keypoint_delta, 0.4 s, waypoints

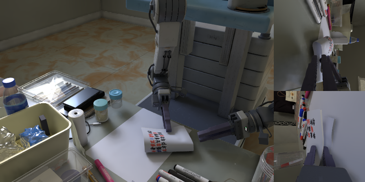R 100 537 615, 6 40 -92, -3 92 39, 17. L 202 523 570, -95 32 -6, -32 -95 -3, 10. Camera 561, 0 53 85, 100 0 0

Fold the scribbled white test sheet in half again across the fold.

R500502500500498499499506503 L490470486508526505505507505
